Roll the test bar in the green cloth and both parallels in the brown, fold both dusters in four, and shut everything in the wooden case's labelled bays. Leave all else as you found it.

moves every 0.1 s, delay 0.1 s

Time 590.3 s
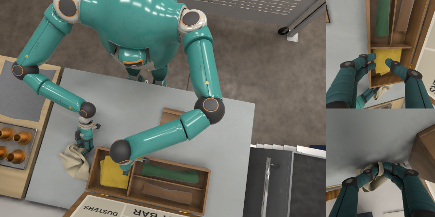C581 R395731236471560426580473447010t500486646i512513647m488513647e350681320 L460698225495597476481475405020t500519645i512482647m488482647e530639271

Rt500505500i500495500m500494500
Rt500505500i500495500m500494500
Rt500505500i500495500m500494500
Rt500506499i500494499m500493499
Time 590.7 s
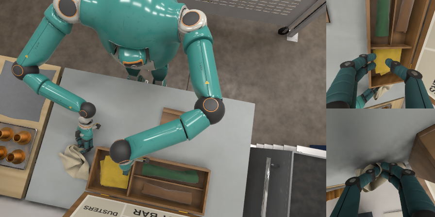C581 R395731236471560426580473447000t500491646i512508647m488507647e350681320 L460698225495597476481475405020t500519645i512482647m488482647e530639271

Rt500502499i500493499
Rt500507497i500495498m500493497
Rt500517491i500488494m500485492
Rt500526485i500482490m500479488
Rt500528483i500480489m500476487
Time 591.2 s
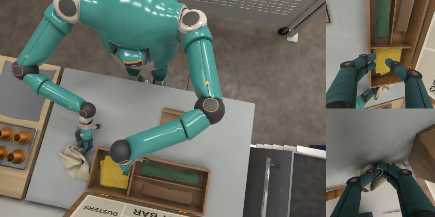C581 R395731236471560426580473447000t500492646i512504647m488505648e350681320 L460698225495597476481475405020t500519645i512482647m488482647e530639271

hold
Ri500485491
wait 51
R501494502 L501498502
R501486504 L502497505
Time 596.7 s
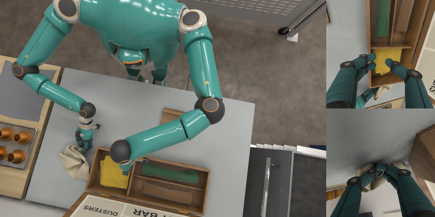C581 R395731236471560426580473447000t500494646i512500645m488505648e350681320 L460698225495597476481475405020t500519645i512482647m488482647e530639271

R502478507 L502495509
R503474509e495484499 L503495511
R503473509502498501500 L503494511501500501500
R502475508504495502500 L502495510501499503500
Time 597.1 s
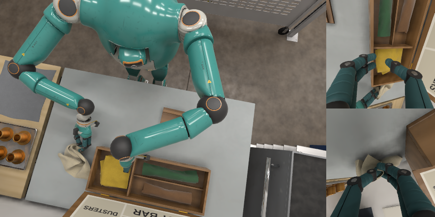C581 R396723238471560425580472447000t500494646i512499645m488505648e348677320 L461696228495597476481475405020t500519645i512482647m488482647e532637272

R501478507507492503500 L502497509502499505500
R501479506509489504500 L502497509502499507500
R502480506510488504500 L502497509502498508500
R502480506510488505500 L501497509502498508500
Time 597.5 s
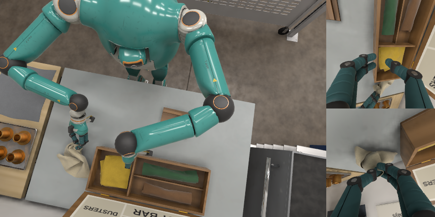C581 R396713242477566428587481454000t500494646i512499645m488505648e345668321 L462694233489597478484476404020t500519645i512482647m488482647e538637273

R501482506510488505500 L501498509502498508500
R500483505511488504500 L500498509502498508500
R500483504511488504500 L500498508502498508500
R501483504510488504500 L500498508502498508500
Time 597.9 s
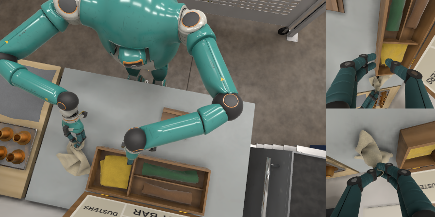C581 R397706244484575436595493468000t500494646i512499644m488505648e343659323 L462693237478595480490477403020t500519645i512482647m488482647e544638274

R501484505510488505500 L499498508502498508500e513500504
R501484505510489505500 L499498508502498508500
R501483505510489504500 L499498508502498508500
R501482505510488504500 L499498508502499508500
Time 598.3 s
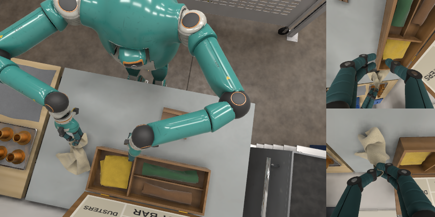C581 R398699247489583445599503485000t500494646i512499644m488505648e343652323 L461692240468593481496479402020t500519645i512482647m488482647e550639276

R501483505511488505500e504483498 L499499509502499508500
R501483505511488505500 L499500509503498508500
R501482505510488504500 L499499509502498508500
R502482505509488504500 L499500509502498507500
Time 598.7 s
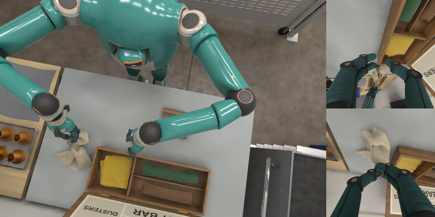C581 R398691249492590457599510504000t500494646i512499644m488505648e344645322 L461691244457589483501482402020t500519645i512482647m488482647e556640278

R502480506507486504500 L498499509502498508500
R501480506506485503500 L498499510502498508500
R500479506505485503500 L498500510502498508500
R501479506505485503500 L497499509502499508500
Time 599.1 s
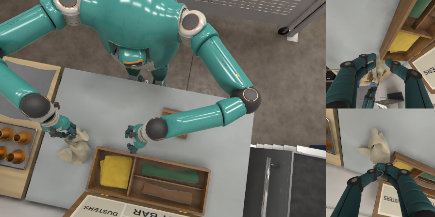C581 R399683252495594466596514525000t500494646i512499644m488505648e346640321 L460691248448584484505485401020t500519645i512482647m488482647e561643280

R502479507505485503500 L496500509502499508500
R502479507505485503500 L495499510502498508500
R502478506505485503500 L495500511502498508500
R502478506505485503500 L495500511502498508500
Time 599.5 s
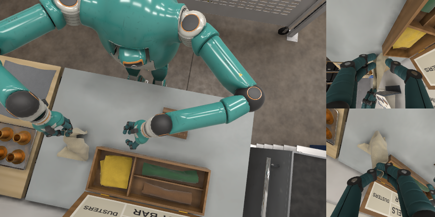C581 R400674255498596472587515547000t500494646i512499644m488505648e347636321 L458691252439578485510488401020t500519645i512482647m488482647e565645282

R502477507505485503500 L495500510502498508500
R502477507505485503500 L494499510502499508500
R502477507505485503500e508486498 L494500511502499507500
R503477507506485503500e509481500 L493500511502498508500
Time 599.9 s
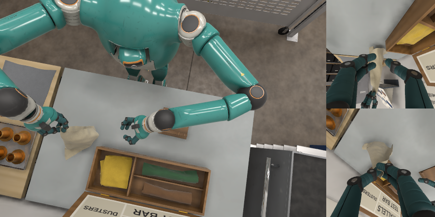C581 R400665258499598479575515564000t500494646i512499644m488505648e350632319 L456690256432571485513492401020t500519645i512482647m488482647e568647284

R502477507506486503500e509479501 L493500511502498508500
R502478506505486502500e509480501 L493500511502498508500
R502479506504487502500e508480503 L494500510502498507500
R502481506503489502500e508480504 L494499509501499506500
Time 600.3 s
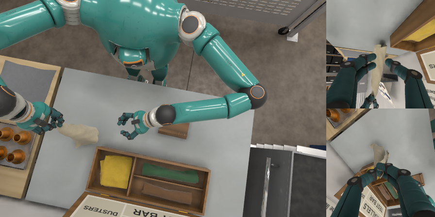C581 R402654261499599488556511582000t500494646i512498644m488505648e354624319 L452690261424563485517497401020t500519645i512482647m488482647e570650285

R501487504503492502500e508486501 L496501507501500504500
R501491502502494501500e505490502 L497500504
R501496501 L498500502500500501500
hold
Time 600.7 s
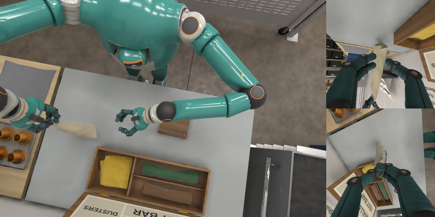C581 R402648263498600491545508589000t500494646i512498644m488505648e357617321 L450690264420558485518500402020t500519645i512482647m488482647e570652286

hold
hold
hold
hold
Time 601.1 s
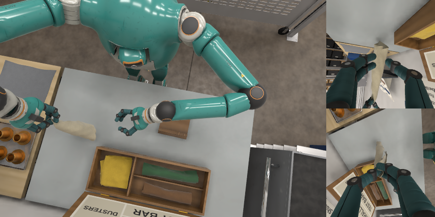C581 R402647263499600492544508589000t500494646i512498644m488505648e357617321 L450690264420558485518500402020t500519645i512482647m488482647e570652285

hold
hold
hold
hold
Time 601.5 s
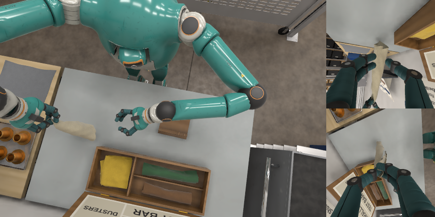C581 R402648263499600491544508589000t500494646i512498644m488505648e357617321 L450690264420558485518500402020t500519645i512482647m488482647e570652285

hold
hold
hold
hold
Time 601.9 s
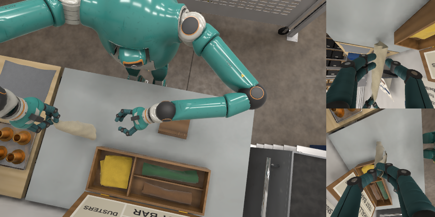C581 R402648263499600491544508589000t500494646i512498644m488505648e357617321 L450690264420558485518500402020t500519645i512482647m488482647e570652285

hold
hold
hold
hold
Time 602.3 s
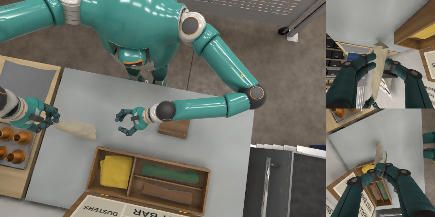C581 R402648263499600491544508589000t500494646i512498644m488505648e357617321 L450690264420558485518500402020t500519645i512482647m488482647e570652285

hold
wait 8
R500497500500503500500
R499493499501507500500e505492501
R499489498501511499500e506486505
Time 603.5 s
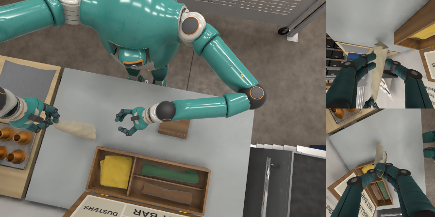C581 R402647263498600492547508588000t500494646i512498644m488505648e357617321 L450690264420558485518500402020t500519645i512482647m488482647e570652285

R499487498501514499500e508486503
R499488498501516499500e508488502
R498489498501517499500e508487503
R498491498501517499500e506490503
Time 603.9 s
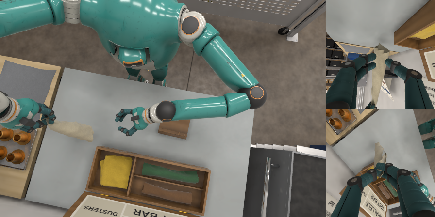C581 R402641262498600494565506576000t500494646i512498644m488505648e360611322 L450690264420558485518500402020t500519645i512482647m488482647e570652286

R499494498501516499500e505494501
R499497499501516499500
R499495499500516499500
R499498499501516500500
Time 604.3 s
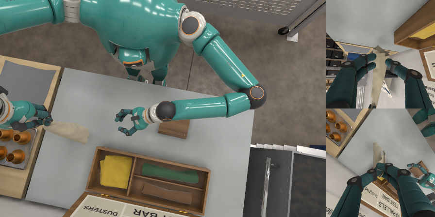C581 R401639262499600495581504558000t500494646i512499644m488505648e362608323 L450690264420558485518500402020t500519645i512482647m488482647e570652286

R499497499501516500500
R499497499501516500500
R498498499501517500500
R499498499500516499500
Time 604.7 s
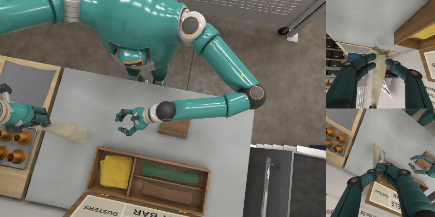C581 R401638262498600497592503540000t500494646i512499644m488505648e364607322 L450690264420558485518500402020t500519645i512482647m488482647e570652286

R499498499500516499500
R499498499501516500500e503496502
R499498499501516500500
R499498499500516500500
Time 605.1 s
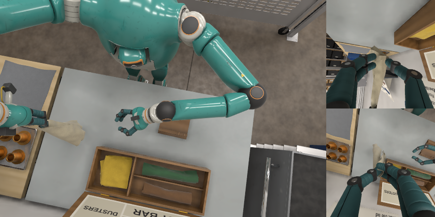C581 R400637261498600498599502513000t500494645i512499644m488505648e365606322 L450690264420558485518500402020t500519645i512482647m488482647e570652286

R499499500500516499500
R499499500501516499500
R499499499501516500500 L500500500
R500499499501516500500
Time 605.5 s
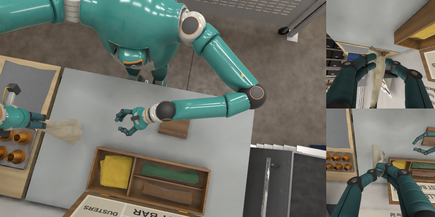C581 R400636261499600499599501489000t500494645i512499644m488505648e365605322 L450690264420558485518500402020t500519645i512482647m488482647e570652286

R499499499500516499500e501496502
R499500499500516499500
R499500500500517500500
R499500499500517500500
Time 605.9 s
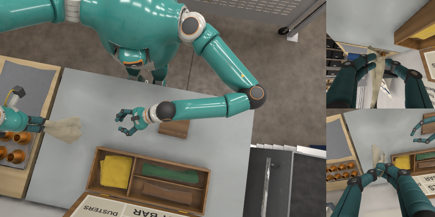C581 R399636261500600500594500465000t500495645i512499644m488505648e366604323 L450690264420558485518500402020t500519645i512482647m488482647e570652285

R499500499500516500500
R499500499500516500500
R499500499500516500500
R499500500500516500500e502496501
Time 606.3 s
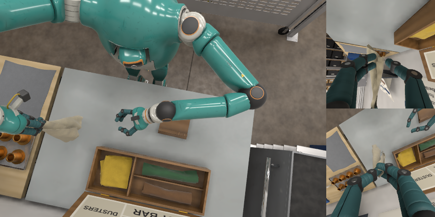C581 R399636260500600500582500443000t500495645i512499644m488505648e366604323 L450690264420558485518500402020t500519645i512482647m488482647e570652285

R499500500500516500500
R500499499500516500500
R499501499501516500500
R499500499500516500500
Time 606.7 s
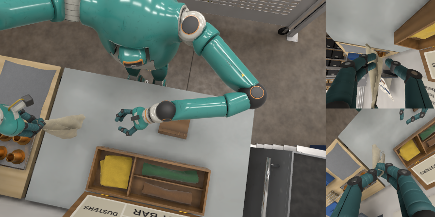C581 R399636260500600500567500425000t500495645i512499644m488504648e367603323 L450690264420558485518500402020t500519645i512482647m488482647e570652286

R499500499500516500500
R499500500500516500500e502495502
R499500500500516501500
R500499499500516501500
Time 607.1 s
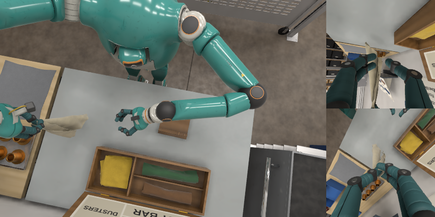C581 R398636260500600500547500412000t500495645i512499644m488504648e368602324 L450690264420558485518500402020t500519645i512482647m488482647e570651286

R500501498500516500500
R499500499500516500500
R499500500500516500500
R500500500500514500500
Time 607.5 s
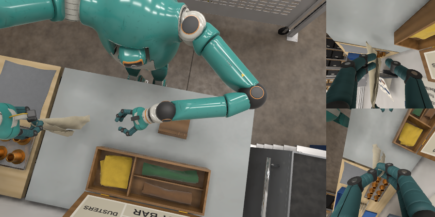C581 R398636259500600500524500403000t500495645i512499644m488504647e368601324 L450690264420558485518500402020t500519645i512482647m488482647e570651286

R500500500500512500500
R500500499500509500500
R499500499500506500500
hold
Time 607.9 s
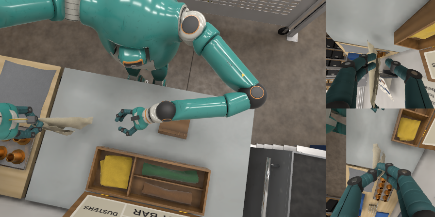C581 R398636259500600500508500400000t500495645i512499644m488503647e369601324 L450690264420558485518500402020t500519645i512482647m488482647e570651286

hold
hold
hold
hold
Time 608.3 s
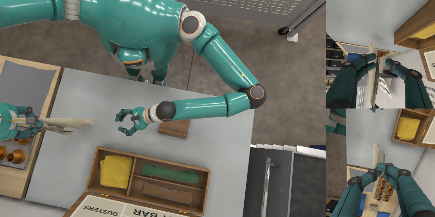C581 R398636259500600500507500400000t500495645i512499644m488503647e369601324 L450690264420558485518500402020t500519645i512482647m488482647e570651286

hold
hold
hold
hold
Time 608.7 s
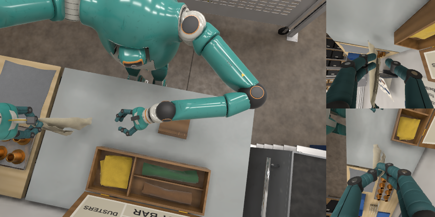C581 R398636259500600500507500400000t500495645i512499644m488503647e369601324 L450690264420558485518500402020t500519645i512482647m488482647e570651286

hold
hold
hold
hold
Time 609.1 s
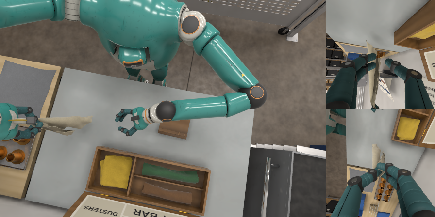C581 R398636259500600500507500400000t500495645i512499644m488503647e369601324 L450690264420558485518500402020t500519645i512482647m488482647e570651286

hold
hold
hold
hold
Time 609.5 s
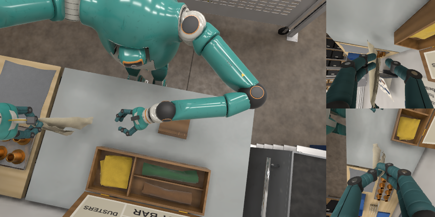C581 R398636259500600500507500400000t500495645i512499644m488503647e369601324 L450690264420558485518500402020t500519645i512482647m488482647e570651286

hold
hold
hold
hold
L496501497500502501500t500503500i500497500m500497500
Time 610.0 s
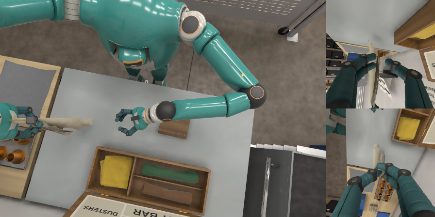C581 R398636259500600500507500400000t500495645i512499644m488503647e369601324 L450690264420558485518500402020t500519645i512482647m488482647e570651286

L491502492500504503500
R500500500 L486504488500506504500i500497500
L482505485500508505500
L480506484500508505500
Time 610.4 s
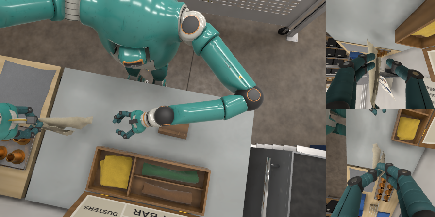C581 R398636259500600500507500400000t500495645i512499644m488503647e369601324 L447691262417555490512501401025t500522645i512480647m488480647e568654284

L479506484500509506500
L479506485500509506500
L479506486500508506500
L479507486500507505500
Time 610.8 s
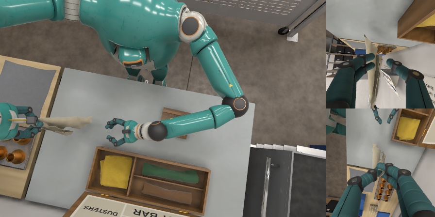C581 R398636259500600500507500400000t500495645i512499644m488503647e369601324 L437693255412548502499502400026t500522645i512479647m488479647e559665279

L478508485500506504500
L478508485499506503500
L478509485499505503500
L478508486500505503500
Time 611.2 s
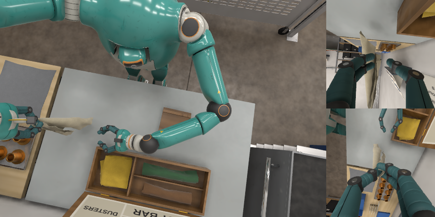C581 R398636259500600500507500400000t500495645i512499644m488503647e369601324 L428696249410542512488502401026t500522645i512479647m488479647e547676276

L478508488500505503500
L478507492500505503500
L477507496500505503500
L477506500
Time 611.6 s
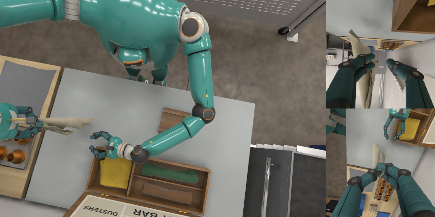C581 R398636259500600500507500400000t500495645i512499644m488503647e369601324 L418699244409537519480501402026t500522645i512479647m488479647e533682275

L477505503
L477503504
L476503505
L477503505
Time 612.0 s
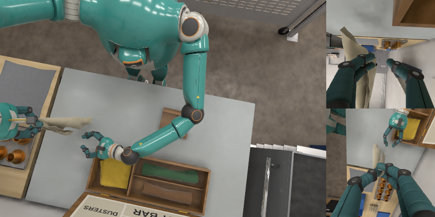C581 R398636259500600500507500400000t500495645i512499644m488503647e369601324 L408701245409536522477501403026t500522645i512479647m488479647e523683275

R500500500 L481502504
L486501503
L491500502
L495500501
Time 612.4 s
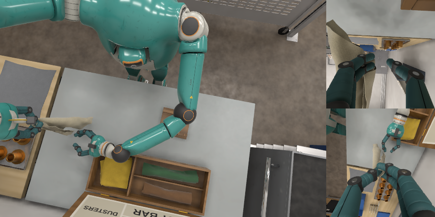C581 R398636259500600500507500400000t500495645i512499644m488503647e369601324 L400702247409536521477501403026t500522645i512479647m488479647e516683275

hold
hold
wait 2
L500502501
L499503501499501501500
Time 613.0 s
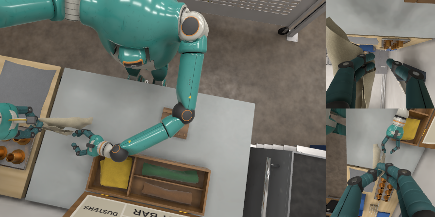C581 R398636259500600500507500400000t500495645i512499644m488503647e369601324 L399702247409536521478501403026t500522645i512479647m488479647e515683275

L498503502
L497502503
L497501504
L497500504
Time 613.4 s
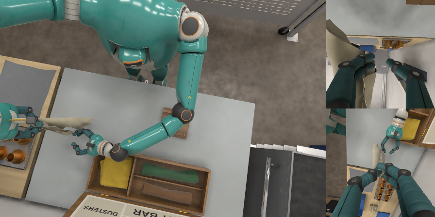C581 R398636259500600500507500400000t500495645i512499644m488503647e369601324 L398703248409535522477500403026t500522645i512479647m488479647e514684275

L496500504
L496500505
L496500504
L497499503
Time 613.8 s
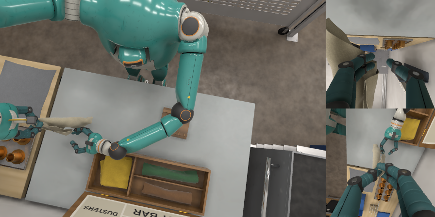C581 R398636259500600500507500400000t500495645i512499644m488503647e369601324 L397703250409535522477500403026t500522645i512479647m488479647e514684275

L497499503
L498500502
hold
hold
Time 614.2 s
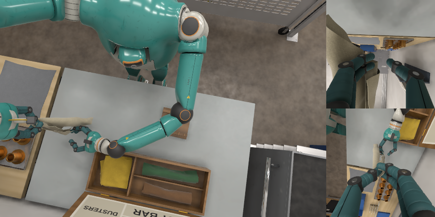C581 R398636259500600500507500400000t500495645i512499644m488503647e369601324 L395703251409535522477500403026t500522645i512479647m488479647e513684275

hold
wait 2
L500498501
L499496501
L498493501
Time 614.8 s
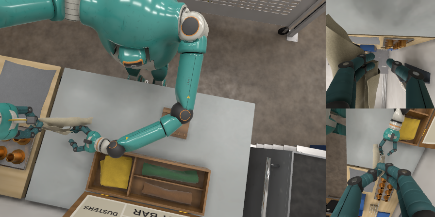C581 R398636259500600500507500400000t500495645i512499644m488503647e369601324 L395703251409535522477500403026t500522645i512479647m488479647e513683275

L498492502500500499500
L499491501
L499490500
L499490500
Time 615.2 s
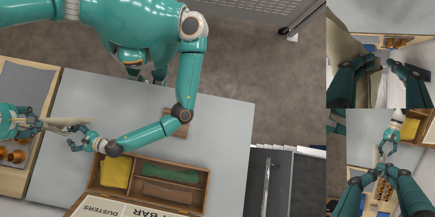C581 R398636259500600500507500400000t500495645i512499644m488503647e369601324 L395699252409536522477500403026t500522645i512479647m488479647e513681274

L499490500
L499490499
L500490499
L500490499
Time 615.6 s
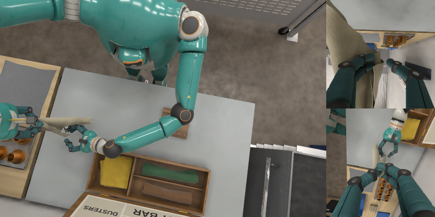C581 R398636259500600500507500400000t500495645i512499644m488503647e369601324 L394695252409536522477500403026t500522645i512479647m488479647e513678274

L500490499
L500492499
L500493499
L500495499
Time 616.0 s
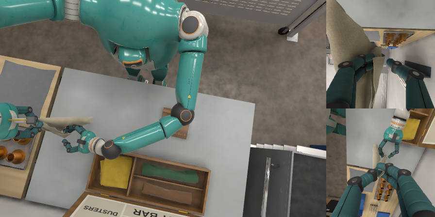C581 R398636259500600500507500400000t500495645i512499644m488503647e369601324 L394691251409536522477500403026t500522645i512479647m488479647e513676273

L500496499
hold
hold
hold
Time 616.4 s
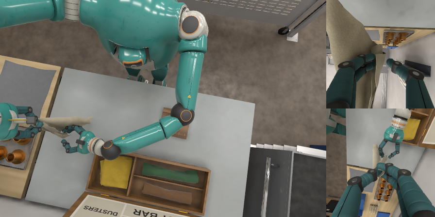C581 R398636259500600500507500400000t500495645i512499644m488503647e369601324 L394690251409536522477500403026t500522645i512479647m488479647e513675273

hold
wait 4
L500500499t500495500i500505500m500505500
L499499498
Lt500495500i500505500m500505500
